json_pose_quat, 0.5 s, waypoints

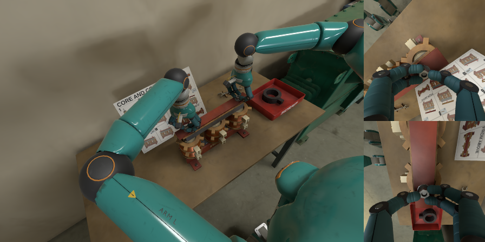R 513 -142 231, 1 -1 -100, 100 4 1, 8, tips 0 -15 129, 12 13 130, -12 7 131. L 513 125 230, 0 1 -100, 68 73 1, 8, tips 0 15 130, 12 -10 130, -12 -10 130. Base. Camera 153 271 755, 60 -22 -77, -52 -84 -16
{"right": {"position": [0.513, -0.142, 0.231], "rotation": [0.007, 0.693, 0.721, 0.000], "gripper": 0.008, "thumb": [0.000, -0.015, 0.129], "index": [0.012, 0.013, 0.130], "middle": [-0.012, 0.007, 0.131]}, "left": {"position": [0.513, 0.125, 0.230], "rotation": [0.004, -0.367, -0.930, -0.005], "gripper": 0.008, "thumb": [0.000, 0.015, 0.130], "index": [0.012, -0.010, 0.130], "middle": [-0.012, -0.010, 0.130]}, "base": [0.000, 0.000, 0.000]}

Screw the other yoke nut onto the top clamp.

{"right": {"position": [0.510, -0.141, 0.231], "rotation": [0.010, 0.976, 0.220, 0.005], "gripper": 0.000, "thumb": [0.000, -0.012, 0.127], "index": [0.012, 0.008, 0.128], "middle": [-0.012, 0.005, 0.129]}, "left": {"position": [0.514, 0.124, 0.229], "rotation": [0.011, -0.820, -0.572, -0.002], "gripper": 0.000, "thumb": [0.000, 0.012, 0.128], "index": [0.012, -0.008, 0.129], "middle": [-0.012, -0.007, 0.128]}}
